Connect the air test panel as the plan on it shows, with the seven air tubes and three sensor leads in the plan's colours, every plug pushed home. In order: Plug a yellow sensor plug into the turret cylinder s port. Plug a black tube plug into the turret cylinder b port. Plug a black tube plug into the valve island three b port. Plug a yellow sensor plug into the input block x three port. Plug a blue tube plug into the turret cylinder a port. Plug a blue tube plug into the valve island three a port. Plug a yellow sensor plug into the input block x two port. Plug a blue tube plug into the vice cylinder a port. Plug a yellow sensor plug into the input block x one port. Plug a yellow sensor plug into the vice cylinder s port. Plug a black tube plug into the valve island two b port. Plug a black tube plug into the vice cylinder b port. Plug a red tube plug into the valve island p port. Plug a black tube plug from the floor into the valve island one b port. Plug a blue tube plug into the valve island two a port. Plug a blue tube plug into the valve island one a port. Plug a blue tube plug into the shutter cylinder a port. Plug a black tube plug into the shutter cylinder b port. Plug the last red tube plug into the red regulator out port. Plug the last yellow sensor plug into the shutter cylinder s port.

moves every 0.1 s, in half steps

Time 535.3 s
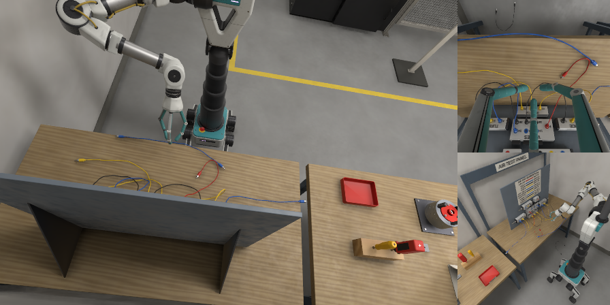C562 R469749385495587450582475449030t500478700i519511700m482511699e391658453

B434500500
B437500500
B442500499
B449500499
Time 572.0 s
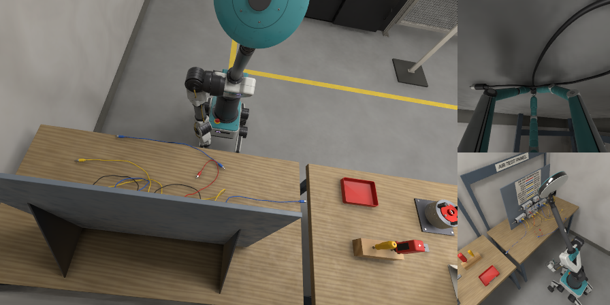C562 R476987416430569483492469405017t500484699i512507699m487508699e504862473

hold
Ri510499502
hold
Ri511500502
hold
Rt500493503
Ri512500502
Ri512501503
Ri512501503
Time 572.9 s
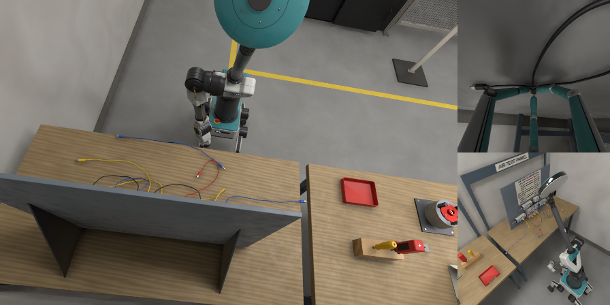C562 R476987416430569483491469405017t500484699i512507699m487508699e504862473

Rt500493504
R494508500i513501503
R499508502i513502503
hold
Ri513502503
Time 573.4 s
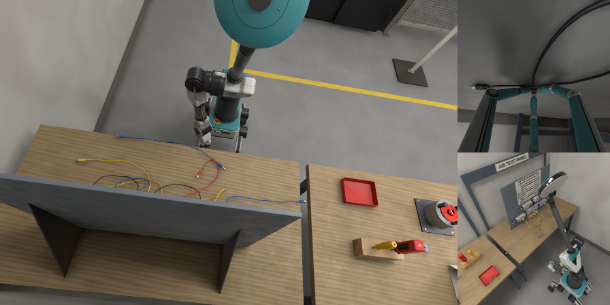C562 R476987416429569483491468405017t500485700i513508699m487508700e504862472

hold
Rt500491502i514501503
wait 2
Rt500516496i483490493
hold
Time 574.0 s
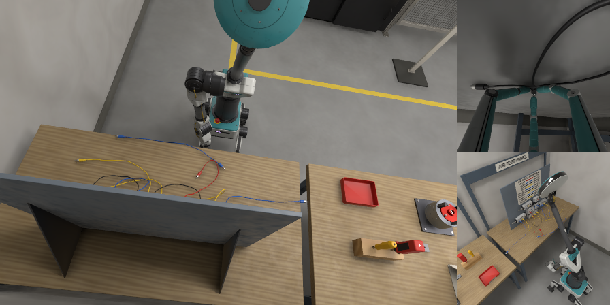C562 R476987417429569483492468406015t500486699i512507699m487508700e504862472

hold
hold
Rm502499500
Rm503499500
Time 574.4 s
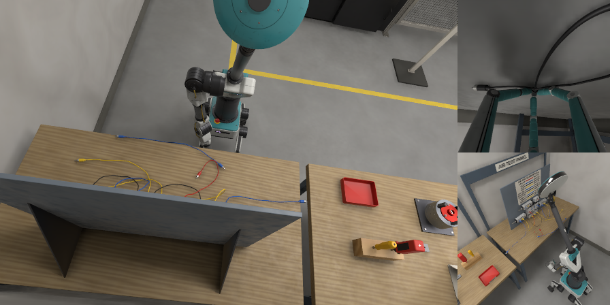C562 R476987418429569484491469405013t500490698i507510698m486508700e504862473

hold
hold
hold
hold
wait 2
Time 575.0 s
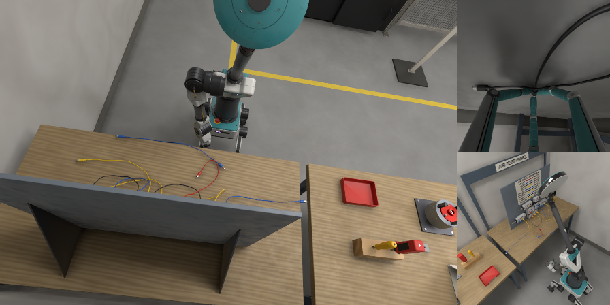C562 R476987418429569484491469405012t500490698i507510698m486507700e504862473

R500500492
R500494492
R502482493
R505468496m501500499
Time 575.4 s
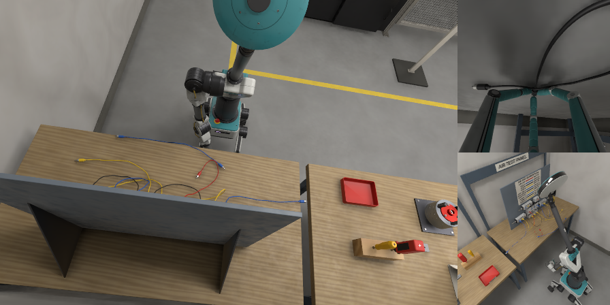C562 R476986416430569483492468406012t500491699i507510698m486508700e503862474

R505460503t500512496
R503464503t500513496m502500498
R503474503t500513496m503500498
Rt500513496i489486494m504500498
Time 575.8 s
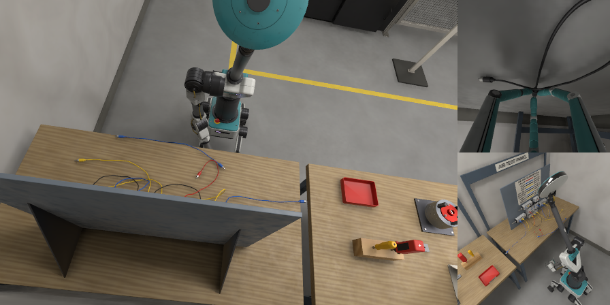C562 R477981417430570483492468406012t500492699i507511698m486509699e498863482

Rt500514496m505499499
R500496500
hold
hold
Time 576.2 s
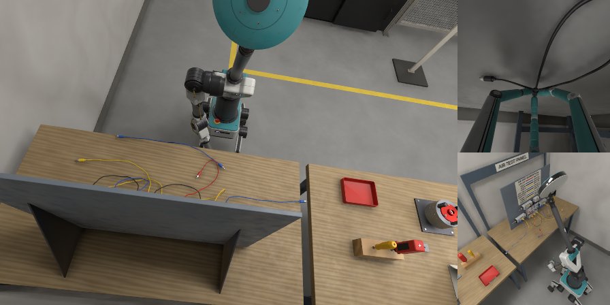C562 R477980417430569482492468406011t500492700i507511698m488509699e498863482

hold
hold
hold
hold
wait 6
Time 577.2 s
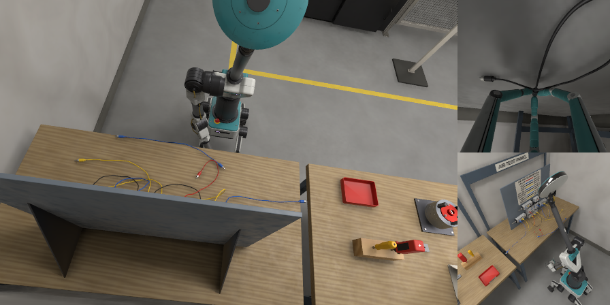C562 R477980417430569482492468406011t500492700i507511698m488509699e498863482

hold
hold
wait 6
R494480500497500505500
R485460498495498512500
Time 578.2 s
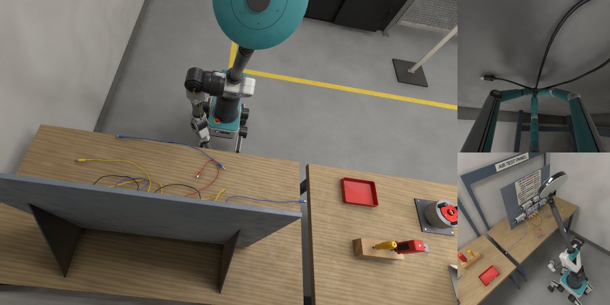C562 R477979416429568482492467406011t500492700i507512698m488509699e498863483

R473434499494494523500
R466418497492492529500
R464410498490492530500
R468414497490494530500
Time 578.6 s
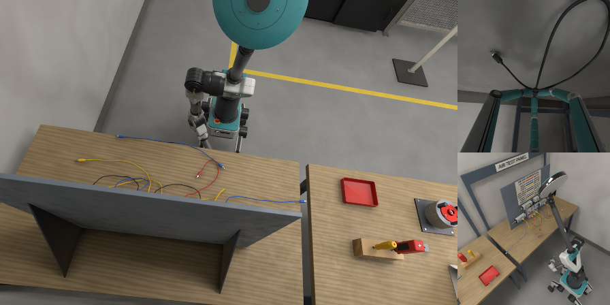C562 R470965416421556476502462407011t500492700i506512698m488509699e493864489

R475434499492496523500
R482454497494496516500
R489474499496498509500e487500498
R496486499
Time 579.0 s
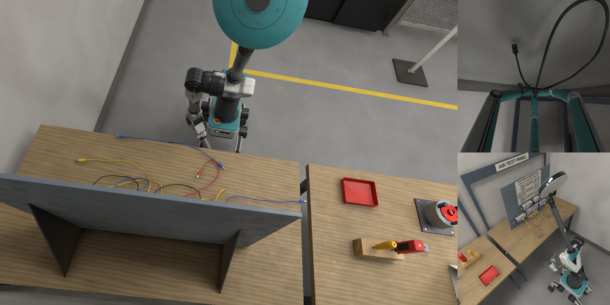C562 R467957415417548473507460409011t500492700i506512698m488509699e490864492

R498492499499500504500
hold
hold
hold
hold
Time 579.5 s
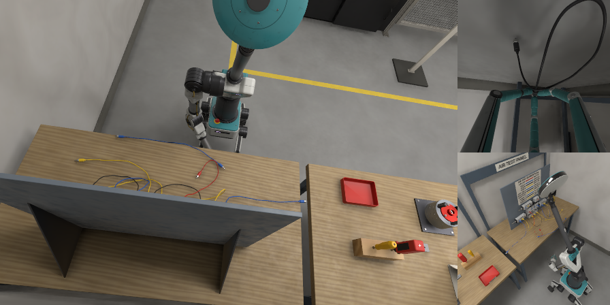C562 R467957415416547473507460409011t500492700i506512698m488509699e489864491

hold
hold
hold
hold
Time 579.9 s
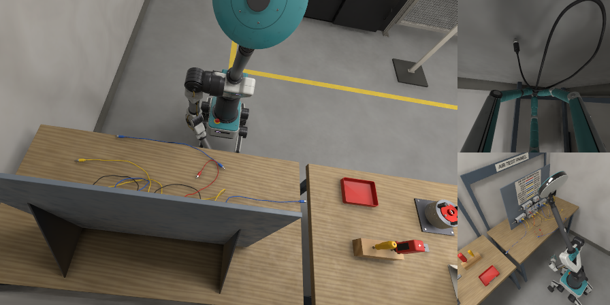C562 R467957415416547473507460409011t500492700i506512698m488509699e489864491

hold
hold
hold
hold
hold
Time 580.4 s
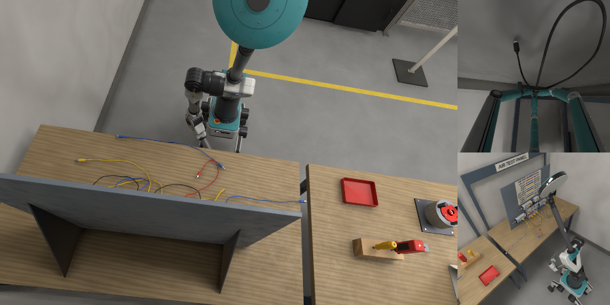C562 R467957415416547473507460409011t500492700i506512698m488509699e490864491

hold
hold
hold
hold
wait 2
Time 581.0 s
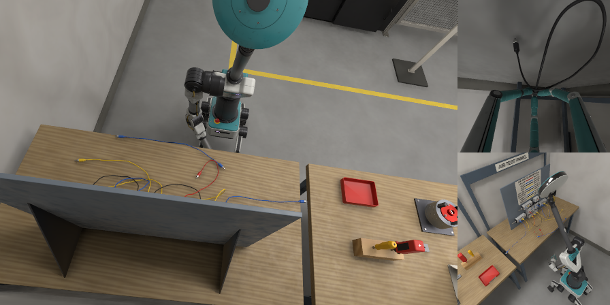C562 R467957415416547473507460409011t500492700i506512698m488509699e490864491

hold
hold
hold
hold
hold
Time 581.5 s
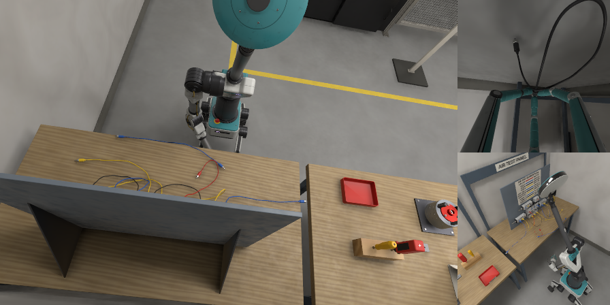C562 R467957415416547473507460409011t500492700i506512698m488509699e490864491

Re482500487
Re466500474
Re454498461
R502496499e452496455
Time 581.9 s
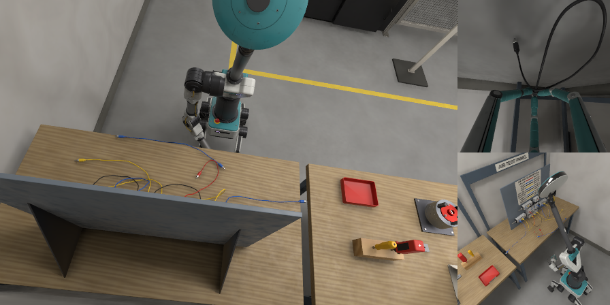C562 R467957415416547472508460409011t500492700i506512698m488509699e485864488

Re455494452
Re457492450
Re462490446
Re463488444
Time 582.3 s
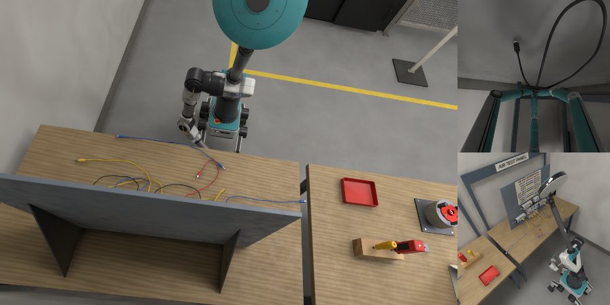C562 R467956415416546472508459409011t500492700i506512698m488509699e477863479

Re466486441
Re472486439
R498498501e476484438
Re479482435
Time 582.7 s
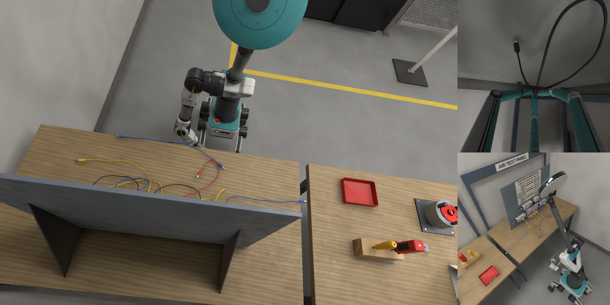C562 R467957415416546472508459409011t500492700i506512698m488509699e472860469

Re485480434
Re489478432
Re493476433
R496496501501498498500e490478449
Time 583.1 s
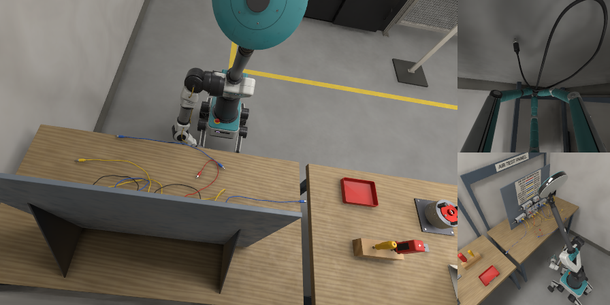C562 R467957415416547472508459409011t500492700i506512698m488509699e469857458

R494496502501490498500e477484471
R487496506501480496500
R481496507502470493500
R477494509502462491500
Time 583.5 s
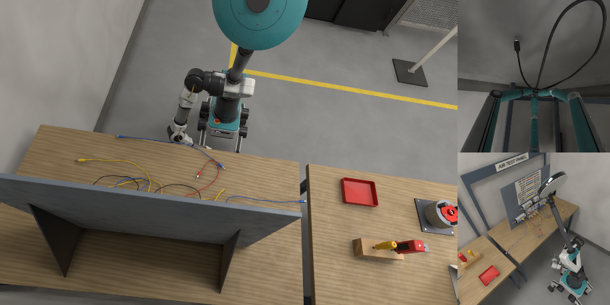C562 R465957415420549464516460410011t500492700i506512698m488509699e463854455

R475494507504458491500
R476496509504456493500
R476494509504456493500
R476494509504456493500e438462487
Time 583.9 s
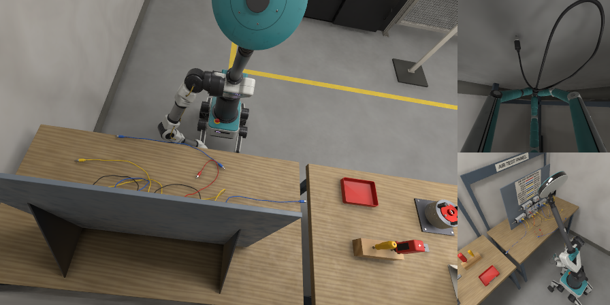C562 R462956415437554445539460417011t500492700i506512698m488509699e450849456

R473494508504456493500e438458487
R471496506507456494500e437460499
R471496508507456494500e432462517
R471494506507456494500e430460524
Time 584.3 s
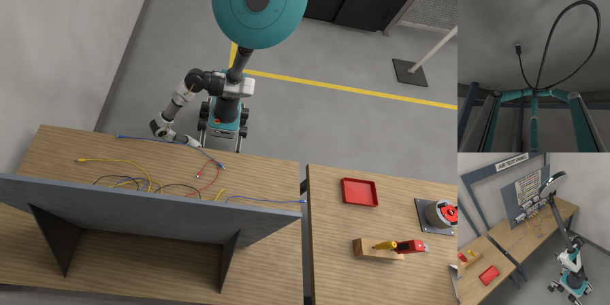C562 R458956415455558432558461428011t500492700i506512698m488509699e439842456

R473494506507456494500e430458526
R472494504507456494500e433456527
R472494504507454496500e437454526
R472494504507454496500e441452525
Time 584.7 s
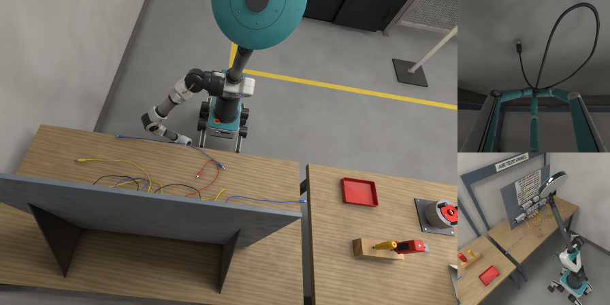C562 R455956415476562426574462444011t500492700i506512698m488509699e427835460

R472494504509454495500e444452522
R477498507509456495500e454456520
R486504508510458497500e463466517
R508516514510460499500e481484520
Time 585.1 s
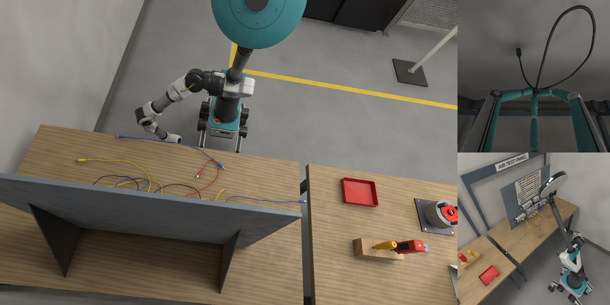C562 R453957417496567426585463463011t500492700i506512698m488509699e419827464

R529530523510462499500e496504524
R548540530510466499500e510520526
R557544534511468501500e518528526
R561548532511470501500e523532514
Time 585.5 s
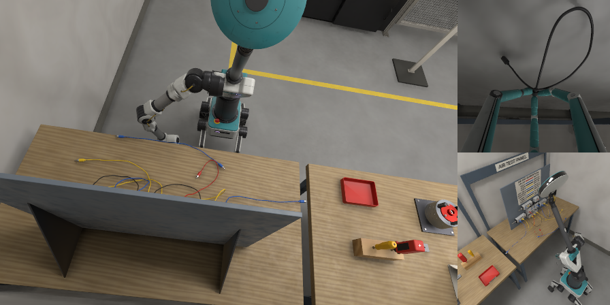C562 R462964422511571430591465478011t500492700i506512698m488509699e419829469

R559548531511472503500e529532500
R552550529511478501500
R546548522509484502500
R538546518509488502500
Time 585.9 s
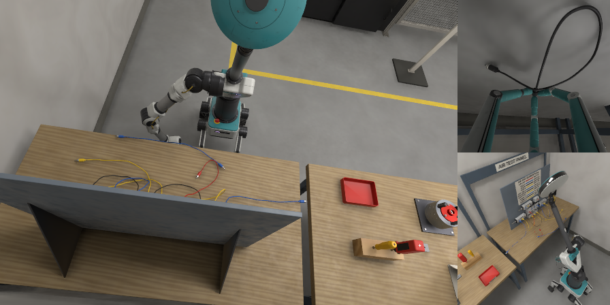C562 R471974427519575436594467488011t500492700i506512698m488509699e424835469

R533544513507492502500
R529544513507494502500
R527544513507496502500
R524538510507496502500
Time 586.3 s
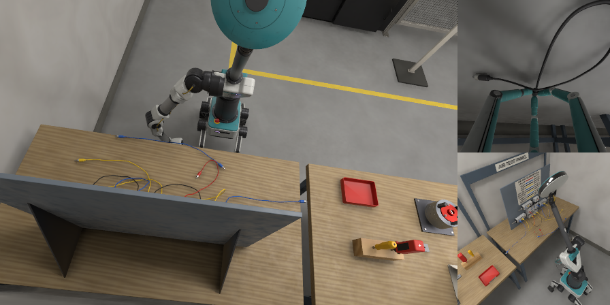C562 R476981429520577440594468491011t500492700i506512698m488509699e431840468

R521530509505496503500
R514518506
R507508504
R502502501
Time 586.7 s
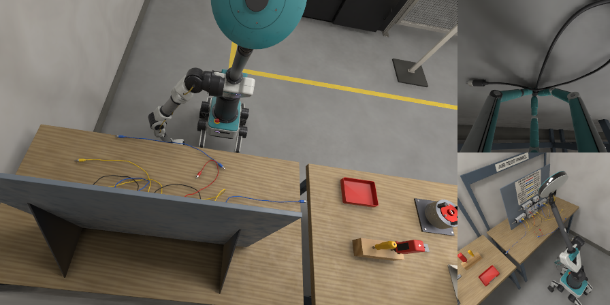C562 R478986430521579442595469492011t500492700i506512698m488509699e434843468

hold
hold
hold
hold
